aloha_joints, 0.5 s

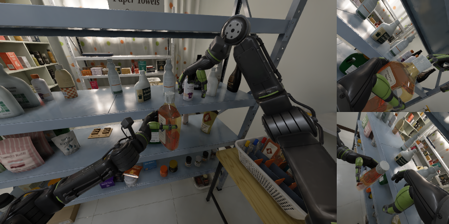R joints 97 29 -43 76 83 -103 -5, 532 -157 1277, 4 -3 -100, 64 77 0, 78, tips 15 0 124, 24 93 125, 6 94 125, -10 40 66, -22 39 59. L joints 55 27 -59 120 -2 -52 147, 521 -57 1170, 36 -93 -1, -93 -36 -1, 96, tips 13 18 120, 20 -112 120, 3 -112 123, -13 -111 120, -30 -107 101. Torso joints 441. Base. Head -7 30. Camera 116 -12 1436, 86 -10 -50, -12 -99 0
[0.955, 0.479, -1.036, 2.102, -0.026, -0.906, 2.571, 1.00, 0.013, 0.018, 0.120, 0.020, -0.112, 0.120, 0.003, -0.112, 0.123, -0.013, -0.111, 0.120, -0.030, -0.107, 0.101, 1.700, 0.512, -0.753, 1.333, 1.446, -1.802, -0.080, 0.81, 0.015, 0.000, 0.124, 0.024, 0.093, 0.125, 0.006, 0.094, 0.125, -0.010, 0.040, 0.066, -0.022, 0.039, 0.059, 0.441, 0.000, 0.000, 0.000, -0.121, 0.520]

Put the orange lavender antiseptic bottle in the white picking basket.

[0.957, 0.476, -1.044, 2.098, -0.035, -0.895, 2.575, 1.00, 0.013, -0.012, 0.124, 0.022, -0.094, 0.125, 0.005, -0.094, 0.126, -0.012, -0.099, 0.123, -0.030, -0.104, 0.102, 1.703, 0.511, -0.753, 1.332, 1.447, -1.804, -0.079, 0.82, 0.015, 0.000, 0.124, 0.024, 0.093, 0.125, 0.006, 0.094, 0.125, -0.010, 0.040, 0.065, -0.021, 0.039, 0.058, 0.440, 0.000, 0.000, 0.000, -0.121, 0.520]
